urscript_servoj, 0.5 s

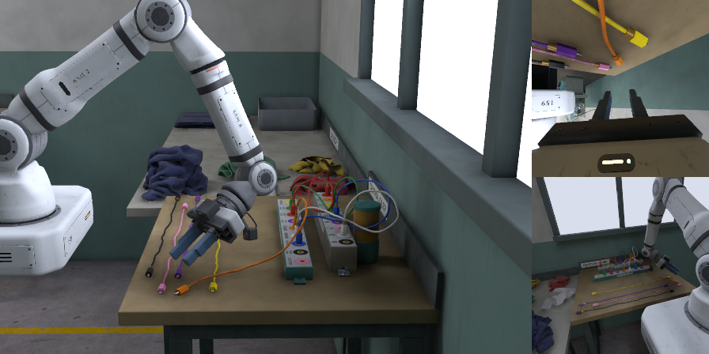R joints 2 47 110 -37 76 -16, 413 -142 939, -64 -56 -53, 66 -75 0, 32. Torso joints 569. Camera 532 -1305 1420, 3 96 -27, 100 -3 0
servoj([0.0344, 0.8206, 1.9251, -0.6420, 1.3197, -0.2756])
rq_move(181)
set_torso([0.569])

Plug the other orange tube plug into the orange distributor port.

servoj([0.0290, 0.9284, 1.8931, -0.6585, 1.2568, -0.2356])
